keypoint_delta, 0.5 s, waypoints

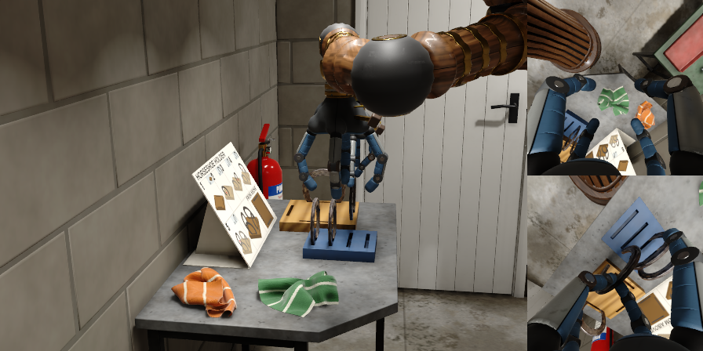R 255 469 1778, -1 100 0, -98 -1 22, 2, tips 0 -9 178, 116 0 177, 0 13 178, -115 0 177. L 151 350 1238, 1 100 -3, -25 -2 -97, 100, tips 0 60 179, 59 0 179, 0 -60 179, -59 0 179. Base. Camera 682, -1 26 97, 100 3 0

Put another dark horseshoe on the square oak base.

R442496598497500501505500499t500524482i500500500m500465473r499500500 L500500500498500495501500504t500500500i501500500m500500500r499500500 B500500500
